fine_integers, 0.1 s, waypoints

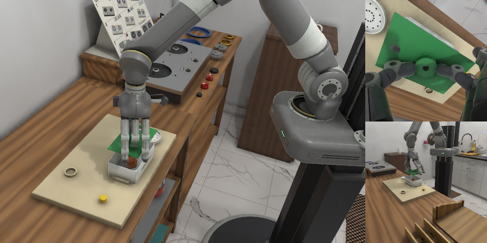R 615 12 147, -1 3 -100, -12 99 3, 34, tips 0 -30 158, 30 94 176, 0 27 160, -30 94 176. Camera 588 956 893, -11 -81 -57, -99 5 12
61465,1237,14744,1883,-31307,-516,3378,0,-3032,15784,3034,9395,17629,0,2677,16003,-3034,9412,17646

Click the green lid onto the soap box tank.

61357,1266,13935,1858,-31311,-532,1943,0,-2223,15466,3034,9461,17632,0,1291,15471,-3034,9484,17637
